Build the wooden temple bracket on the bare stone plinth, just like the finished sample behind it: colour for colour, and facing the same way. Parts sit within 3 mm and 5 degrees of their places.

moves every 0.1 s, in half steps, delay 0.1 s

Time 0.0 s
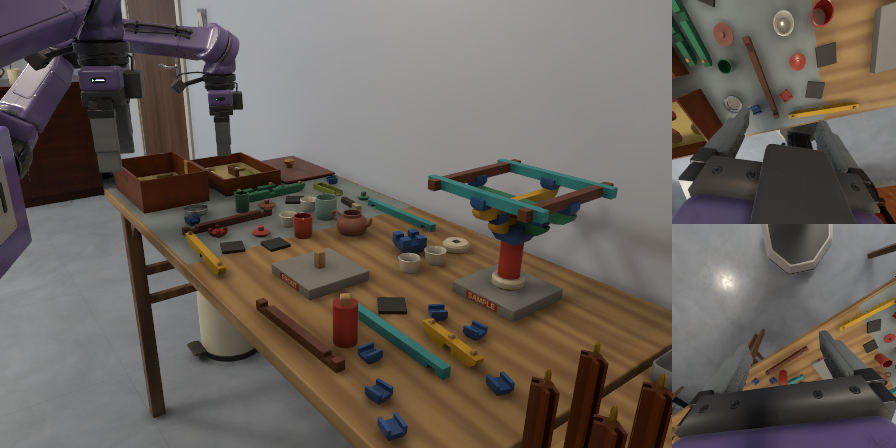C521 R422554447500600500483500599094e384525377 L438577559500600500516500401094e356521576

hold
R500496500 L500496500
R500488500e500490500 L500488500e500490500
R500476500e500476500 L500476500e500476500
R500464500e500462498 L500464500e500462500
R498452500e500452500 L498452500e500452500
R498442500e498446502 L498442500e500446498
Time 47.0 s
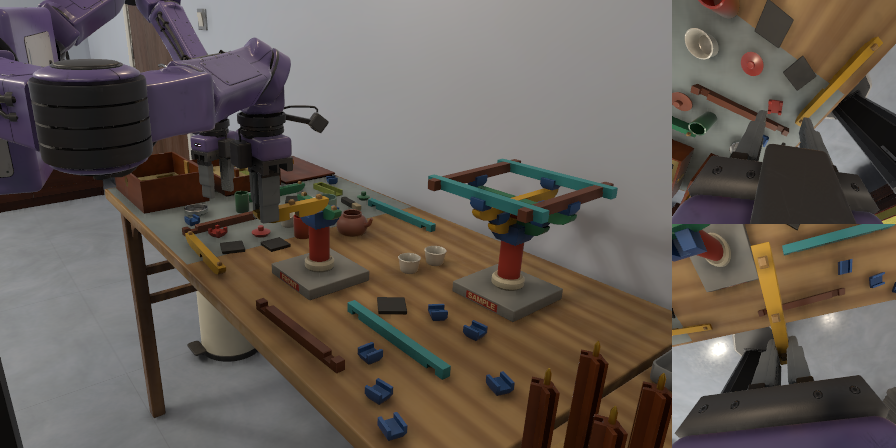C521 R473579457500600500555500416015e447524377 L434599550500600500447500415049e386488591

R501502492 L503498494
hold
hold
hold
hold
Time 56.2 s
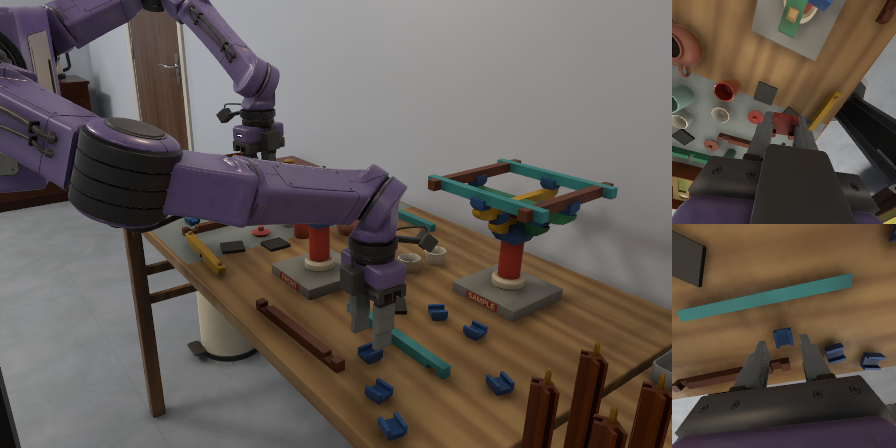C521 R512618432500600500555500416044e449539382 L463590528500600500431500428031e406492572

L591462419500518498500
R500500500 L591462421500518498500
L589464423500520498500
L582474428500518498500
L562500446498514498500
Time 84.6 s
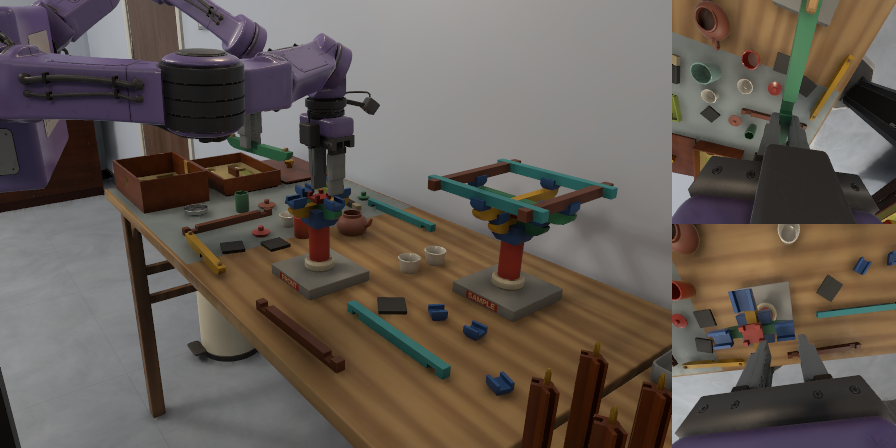C521 R494579491501600500563500422039e461525413 L454573549500600500427500432015e387485587

R402532467500452502500
R398534476500450502500
R396536492500450502500e491528475
R396538510500452500500
R404538526500452500500
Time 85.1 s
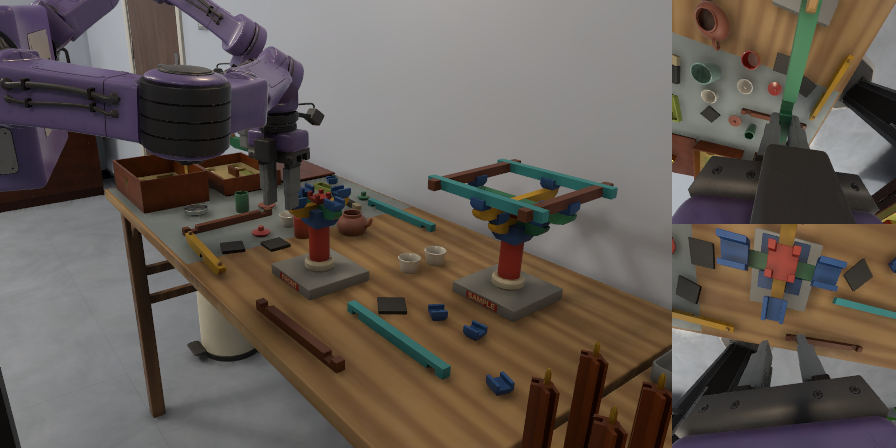C521 R473584485500600500586500449036e459529402 L454573549500600500427500432015e387484587

R414534537500452500500
R426530543498452502500
R433528546498452502497e504530547
R437526550500452502500
R438528556500452500500
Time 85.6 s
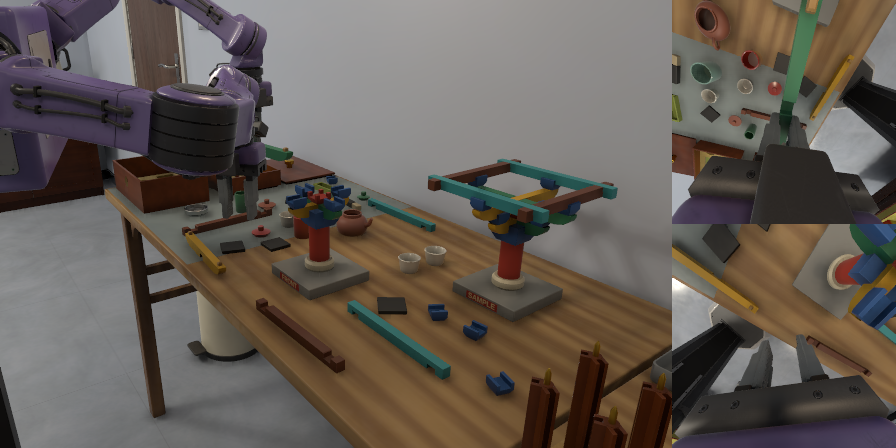C521 R455592492500600500599500483033e460535408 L454573549500600500427500432015e387484587

R437528562502452500500
R439528565500456500500e495530572
R446524559502462500500e492530563
R460518545500472500500e491524551
R476510525
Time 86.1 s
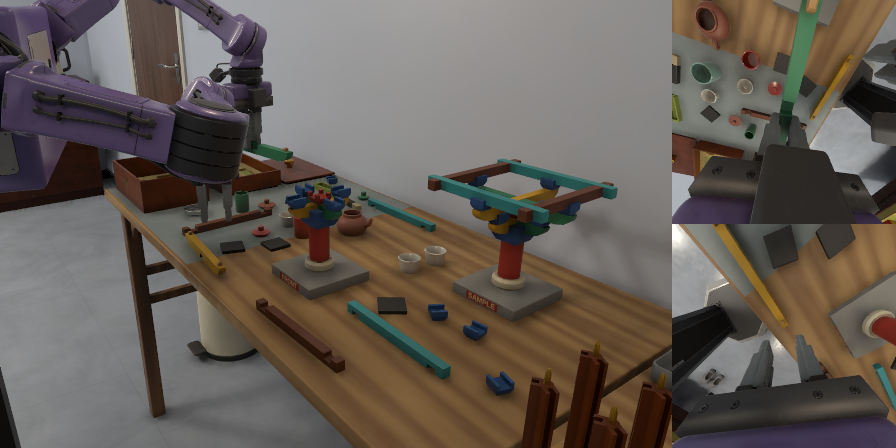C521 R441598506500600500598500520033e459542425 L454573549500600500427500432015e387485587

hold
R500500502502498500500
hold
hold
hold
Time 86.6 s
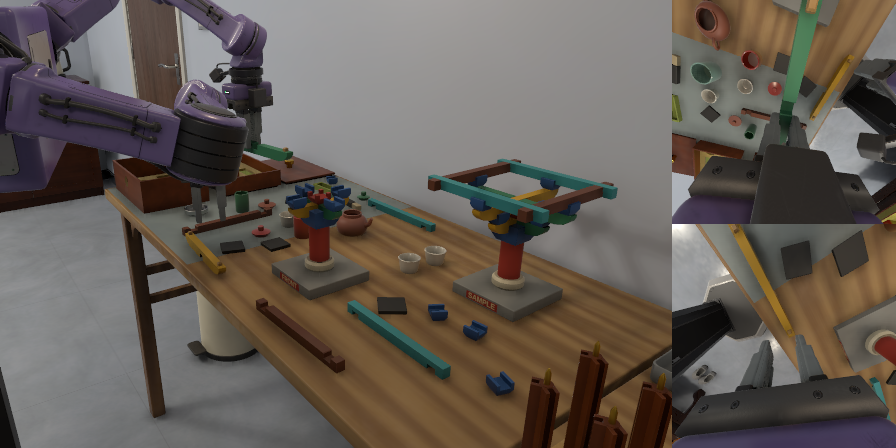C521 R439599508500600500597500525033e458543427 L454573549500600500427500432015e387484587

B500500503
B500500514
B500500533
L498500502 B500500552
R496498503 B500500564
